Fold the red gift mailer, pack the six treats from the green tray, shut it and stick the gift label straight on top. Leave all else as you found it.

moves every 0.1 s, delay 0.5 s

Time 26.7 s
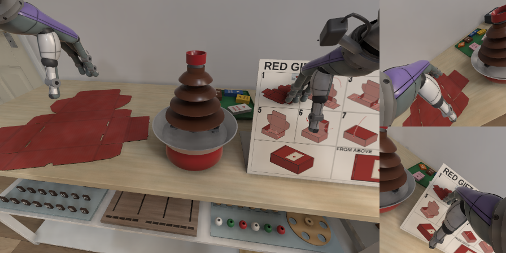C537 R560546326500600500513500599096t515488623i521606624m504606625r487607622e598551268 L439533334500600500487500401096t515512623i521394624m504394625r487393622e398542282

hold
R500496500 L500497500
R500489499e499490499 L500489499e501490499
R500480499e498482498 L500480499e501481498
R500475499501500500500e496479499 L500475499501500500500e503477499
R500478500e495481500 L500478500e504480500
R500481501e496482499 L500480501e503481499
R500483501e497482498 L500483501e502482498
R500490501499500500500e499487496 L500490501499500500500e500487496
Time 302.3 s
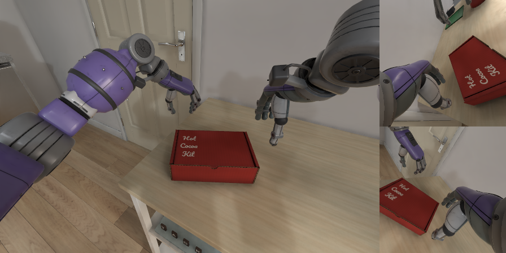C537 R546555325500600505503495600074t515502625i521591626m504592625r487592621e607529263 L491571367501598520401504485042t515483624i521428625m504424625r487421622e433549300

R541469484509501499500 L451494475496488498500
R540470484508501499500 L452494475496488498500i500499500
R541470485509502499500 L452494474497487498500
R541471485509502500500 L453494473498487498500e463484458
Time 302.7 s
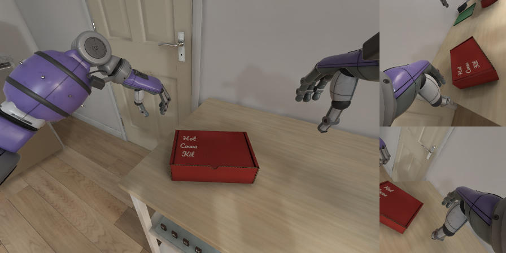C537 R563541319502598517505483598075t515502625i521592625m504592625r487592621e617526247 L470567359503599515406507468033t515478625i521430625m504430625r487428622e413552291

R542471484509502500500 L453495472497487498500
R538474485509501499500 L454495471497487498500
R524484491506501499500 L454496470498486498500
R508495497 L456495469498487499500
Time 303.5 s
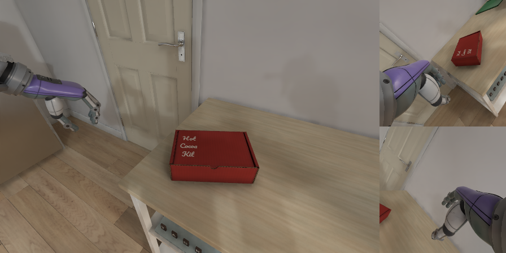C537 R595516308504591542507458590075t515502625i521592625m504592625r487592621e625527214 L431563337504599509424509436031t515476624i521430625m504430625r487429622e380543257

L458497465499485499500
R500500500 L459498464499485500500
L460498463499486500500
L464498466499487500500
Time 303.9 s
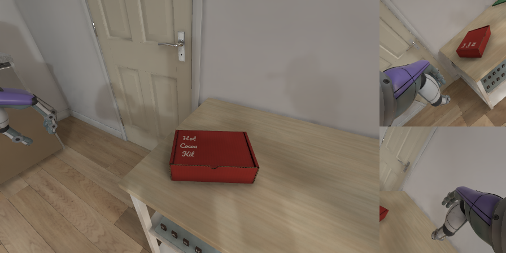C537 R598515307504590543508456590075t515502625i521592625m504592625r487592621e624527212 L410560321504600508441509420031t515476624i521430625m504430625r487429622e374517231

L477499479499492500500
L492500493
hold
hold
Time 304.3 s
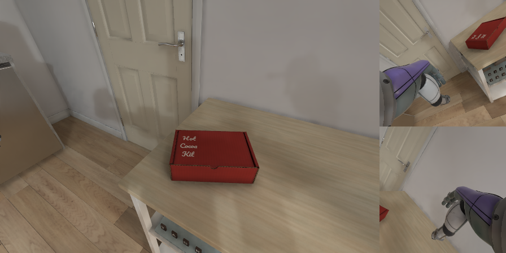C537 R598515307504590543508457590075t515502625i521592625m504592625r487592621e625527212 L394559308504600509458509410031t515476624i521430625m504430625r487429622e379506210

L501500500
hold
hold
L500500500 B500499500
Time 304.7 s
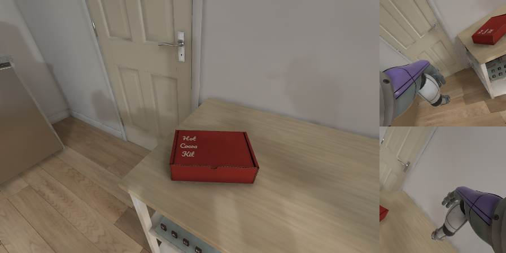C537 R598515307504590543508456590075t515502625i521592625m504592625r487592621e625527212 L384559298503600508470509405031t515476624i521430625m504430625r487429622e383504200

B499497499
B499495499
B499493499
B499491499
B498490498
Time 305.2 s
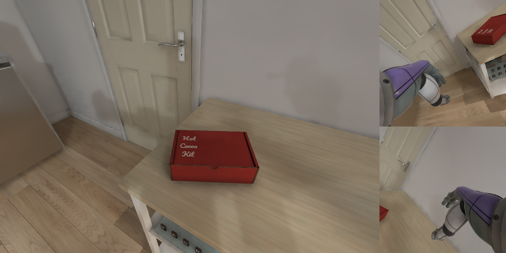C537 R598515307504590543508457590075t515502625i521592625m504592625r487592621e625527212 L384559298503600508469509405031t515476624i521430625m504430625r487429622e383504200

B498489498
B497487498
B497485498
B497483497
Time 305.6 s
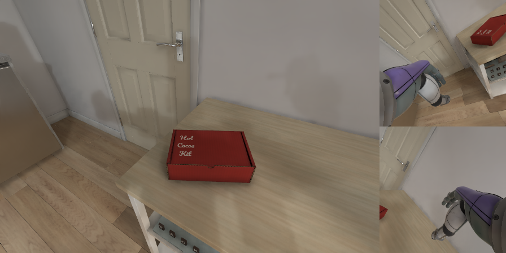C537 R598515307504590543508457590075t515502625i521592625m504592625r487592621e625527212 L384559298503600508469509405031t515476624i521430625m504430625r487429622e383504200

B497482497
B497481497
B496480497
B496478496
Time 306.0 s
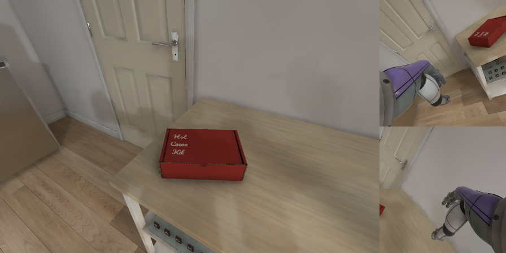C537 R598515307504590543508457590075t515502625i521592625m504592625r487592621e625527212 L384559298503600508469508405031t515476624i521430625m504430625r487429622e383504200

B496476496
B495475496
B495473495
B495472495
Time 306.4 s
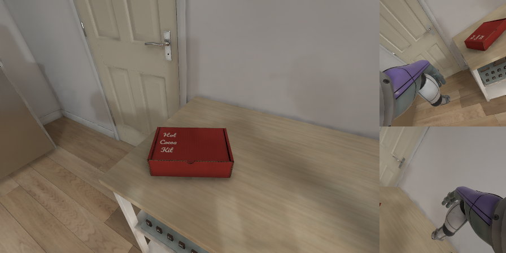C537 R598515307504590543508457590075t515502625i521592625m504592625r487592621e624527213 L384559298503600508469508405031t515476624i521430625m504430625r487429622e382504200

B495471495
B494470495
B494469495
B494468495
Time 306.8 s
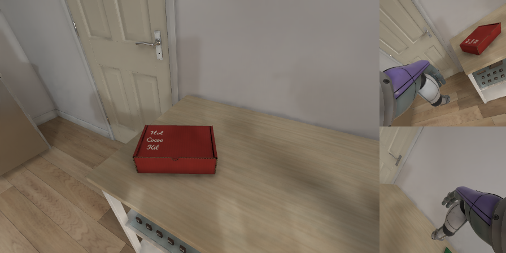C537 R598515307504590543508457590075t515502625i521592625m504592625r487592621e623527213 L384559298503600508469508405031t515476624i521430625m504430625r487429622e381504200

B494466494
B494466494
B494465494
B493464494
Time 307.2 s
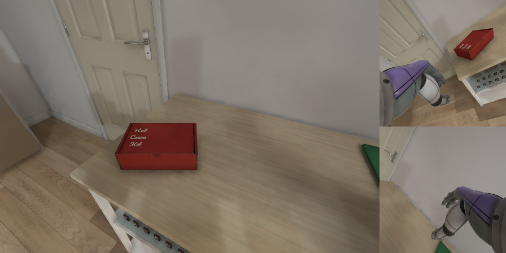C537 R598515307504590543508457590075t515502625i521592625m504592625r487592621e625527212 L384559298503600508469508405031t515476624i521430625m504430625r487429622e383504200

B493464494
B493463494
B493462494
B493462494
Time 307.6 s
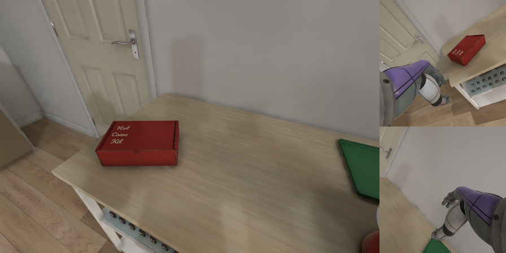C537 R598515307504590543508457590075t515502625i521592625m504592625r487592621e623527213 L384559298503600508469508405031t515476624i521430625m504430625r487429622e381504200

B493461493
B493460493
B493461493
B492460493
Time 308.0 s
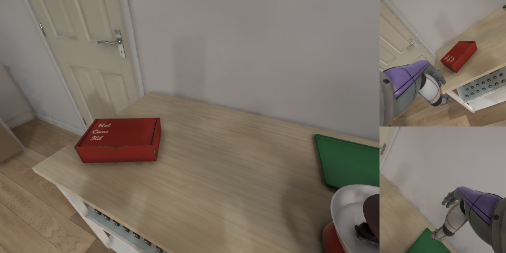C537 R598515307504590543508457590075t515502625i521592625m504592625r487592621e625527212 L384559298503600508469508405031t515476624i521430625m504430625r487429622e383504200

B492459493
B492459494
B493459494
B493459493
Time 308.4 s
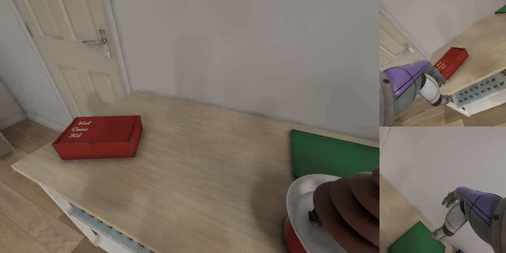C537 R598515307504590543508457590075t515502625i521592625m504592625r487592621e622527213 L384559298503600508469508405031t515476624i521430625m504430625r487429622e381504200

B492460493
B492460493
B492459493
B493459493
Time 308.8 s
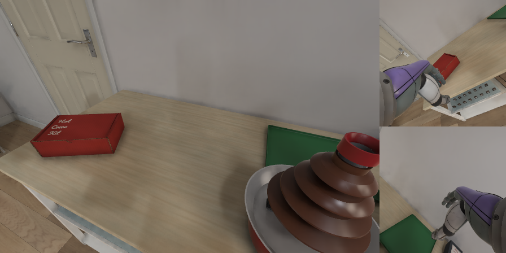C537 R598515307504590543508457590075t515502625i521592625m504592625r487592621e622527213 L384559298503600508469508405031t515476624i521430625m504430625r487429622e380504200

B493460493
B493461493
B492460494
B493461494
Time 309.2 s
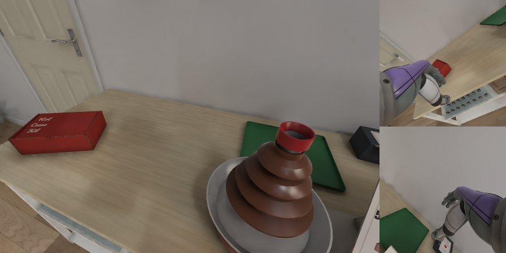C537 R598515307504590543508457590075t515502625i521592625m504592625r487592621e625527212 L384559298503600508469508405031t515476624i521430625m504430625r487429622e383504200

B493462494
B493462493
B493463493
B493463494
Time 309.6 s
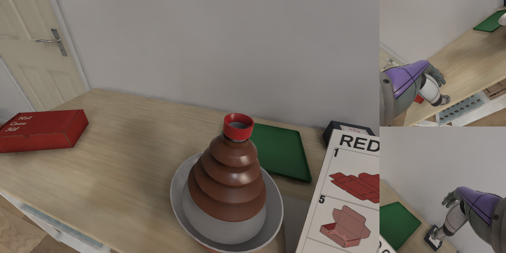C537 R598515307504590543508457590075t515502625i521592625m504592625r487592621e623527213 L384559298503600508469508405031t515476624i521430625m504430625r487429622e381504200

B493464494
B494465494
B494466494
B494467495
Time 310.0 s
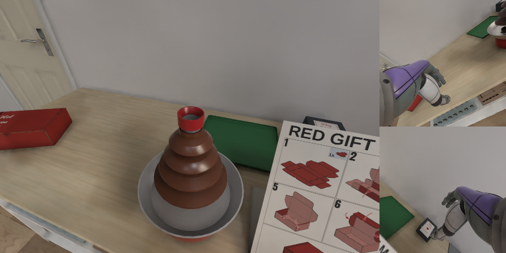C537 R598515307504590543508457590075t515502625i521592625m504592625r487592621e623527213 L384559298503600508469508405031t515476624i521430625m504430625r487429622e381504200

B494468495
B494469495
B494470495
B495472495
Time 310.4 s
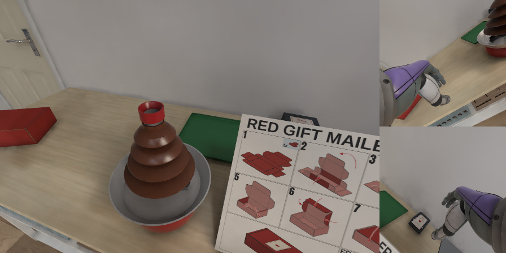C537 R598515307504590543508457590075t515502625i521592625m504592625r487592621e623527213 L384559298503600508469508405031t515476624i521430625m504430625r487429622e381504200

B495474495
B496475496
B496476496
B496477496
